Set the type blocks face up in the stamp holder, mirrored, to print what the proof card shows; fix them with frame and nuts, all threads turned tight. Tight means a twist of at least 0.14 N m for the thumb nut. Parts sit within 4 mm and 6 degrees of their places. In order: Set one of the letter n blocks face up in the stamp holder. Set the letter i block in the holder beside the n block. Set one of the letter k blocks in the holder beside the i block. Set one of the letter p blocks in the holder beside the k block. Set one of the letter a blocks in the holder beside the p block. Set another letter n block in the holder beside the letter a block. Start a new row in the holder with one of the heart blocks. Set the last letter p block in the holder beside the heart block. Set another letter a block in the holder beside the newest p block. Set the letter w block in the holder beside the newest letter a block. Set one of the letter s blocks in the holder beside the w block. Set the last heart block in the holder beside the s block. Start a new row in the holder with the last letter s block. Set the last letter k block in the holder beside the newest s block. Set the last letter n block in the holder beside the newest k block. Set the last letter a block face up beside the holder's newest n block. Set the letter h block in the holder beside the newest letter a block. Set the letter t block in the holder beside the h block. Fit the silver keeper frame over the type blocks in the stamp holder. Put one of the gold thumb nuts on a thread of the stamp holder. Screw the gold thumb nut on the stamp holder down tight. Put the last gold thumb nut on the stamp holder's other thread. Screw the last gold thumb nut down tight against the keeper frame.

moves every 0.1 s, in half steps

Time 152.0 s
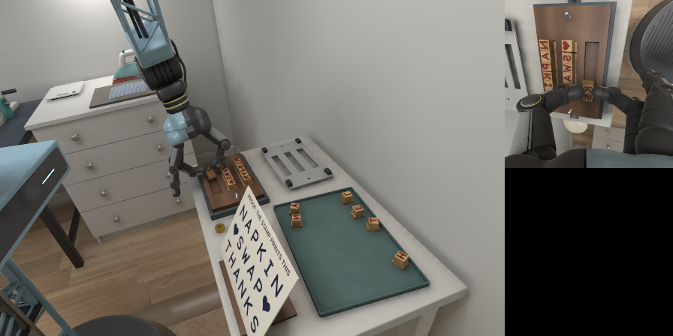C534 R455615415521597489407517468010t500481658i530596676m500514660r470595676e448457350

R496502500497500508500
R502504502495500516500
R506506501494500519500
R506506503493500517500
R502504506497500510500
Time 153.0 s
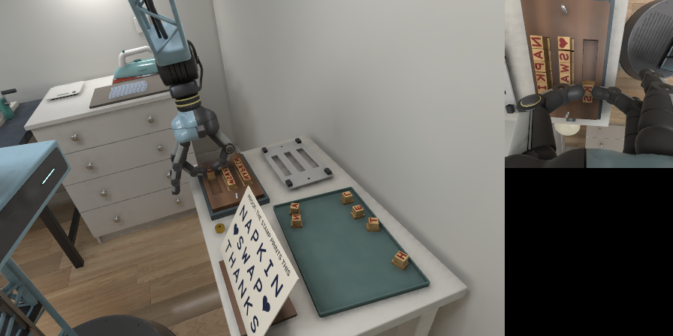C534 R455617415509598484406503467010t500481658i530594676m500514660r470595676e454463348

hold
Rt500504498m500494498
Rt500501500m500499500
Rt500499500m500501500
hold
Rt500498500m500502500
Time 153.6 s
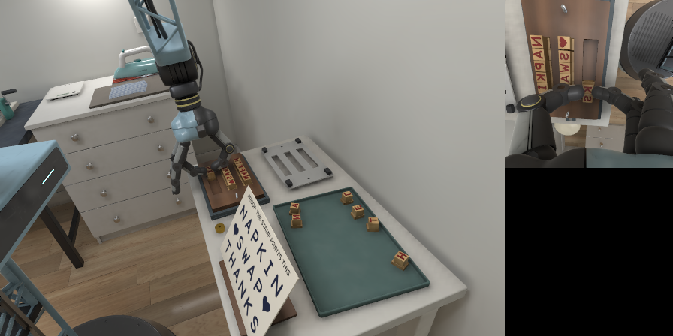C534 R455617416509598484406503467011t500480658i530594676m500515660r470595676e454463348

Rm500502500
Rt500495500m500504500
Rt500495500m500503500
Rt500495500
Rt500496501
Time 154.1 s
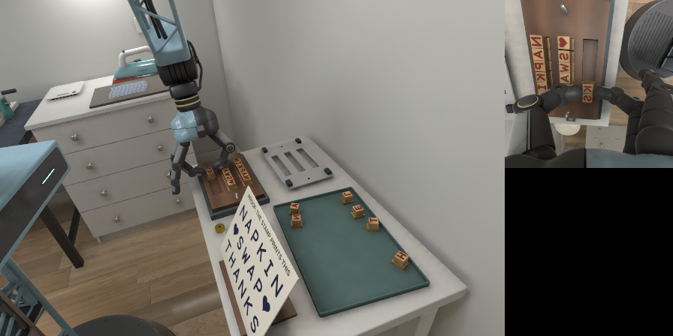C534 R455617416509598484406503467019t500477657i530594676m500519660r470595676e454463348

hold
R500500500t500497501
hold
R500498500t500498502
R500490498
R500474498e493490485
R502462498500502500500t500502500i500510495m500501500r500510495
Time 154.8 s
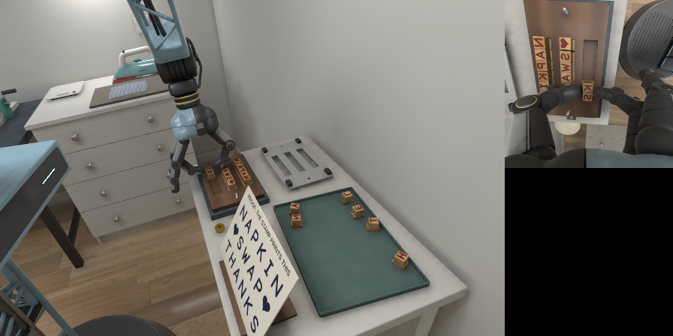C534 R455614415509598484406503467022t500473659i530594676m500519660r470595676e453462346

R506458498500508502500t500504499i500517491r500519489
R516466495500522502500t500504499i500517490r500520488
R531482491502544502500i500516489r500518488
R547494484502564502500i500513490r500511492
R558500479504578504500i500510493r500508494
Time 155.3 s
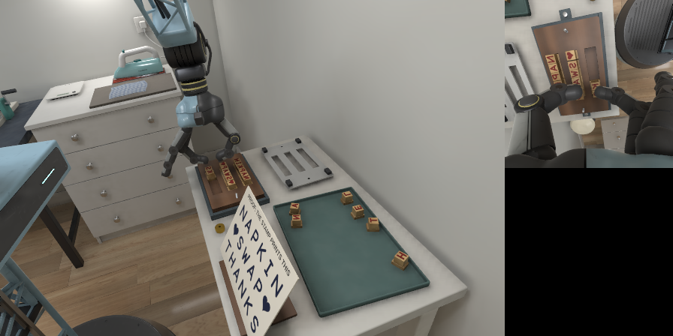C534 R460607414505599484401503489019t500477658i530615664m500520660r470619662e450459342

R562500477506586503500i500506495e509510469
R564500475506590501500i500503497e507508467
R562500473506590500500i500501499r500501499e502502472
R560500471506590500500i500503497
R555500467506590500500i500503497
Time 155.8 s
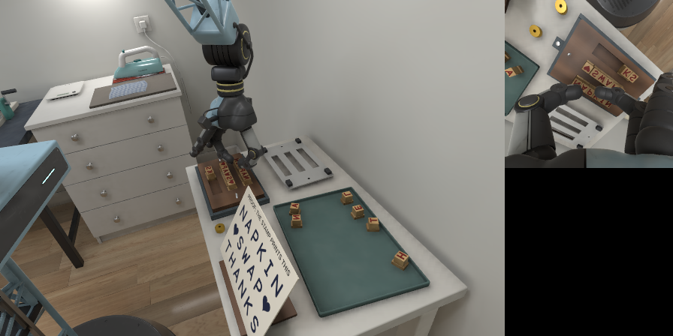C534 R477607408491599491427500568019t500478658i530621660m500520660r470624657e451460335

R553500464506590498500i500505496
R551500462504590496500
R549498460504590496500i500505496
R545500458504588496500i500504497
R542500454504588496500i500501498
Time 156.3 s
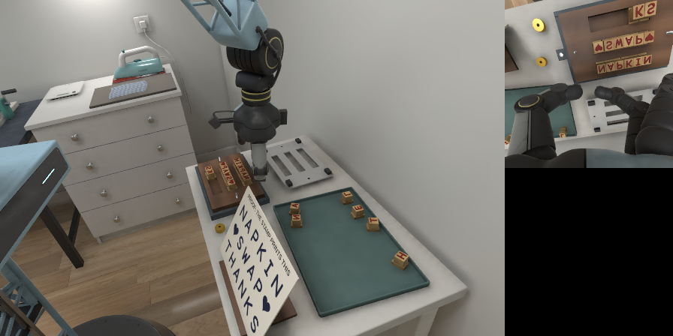C534 R490608398491600503499497600019t500478658i530624657m500520660r470625657e447456331

R538500453502590494500e478476498
R536500451500590494500i500501499e476476506
R534500447500590494500i500505496e473474516
R532500447500588494500i500505496
R532500445498588494500i500502498
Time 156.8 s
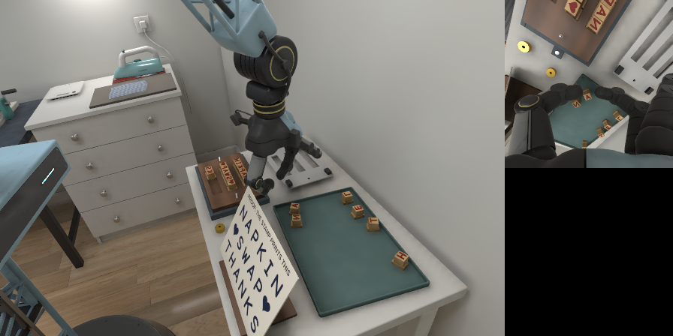C534 R499608386499600507566495575019t500478658i530624658m500520660r470625657e441450334

R529500443496590494500
R527500444496588494500i500501499
R524502446496582496500
R520510454496566496500
R515522469496546498500
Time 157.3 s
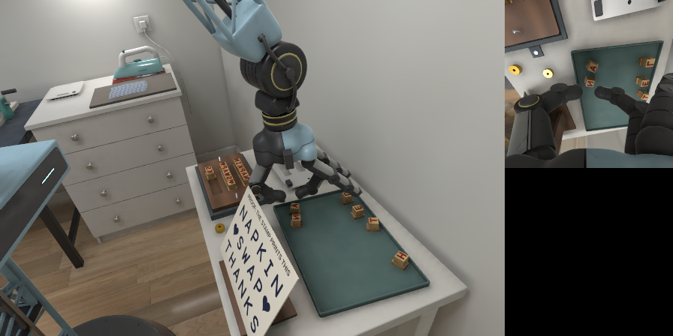C534 R507608371507600501600493503019t500478658i530623658m500520660r470625657e437447343

R509528483496526498500
R503526492
R500516498500502498500
R498508500500500500500
hold
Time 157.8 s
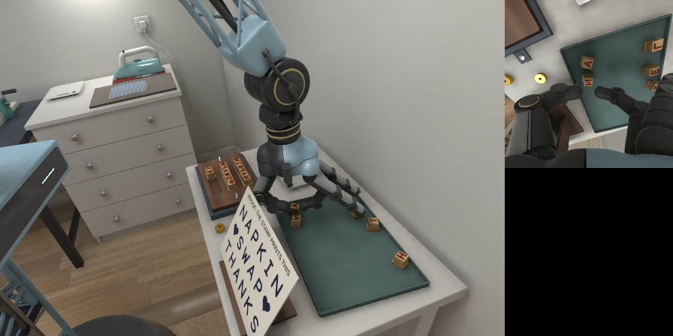C534 R508613369508600499599492491019t500478658i530623658m500520660r470625657e440450346

hold
hold
R500498500
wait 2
R500516500
R502532502
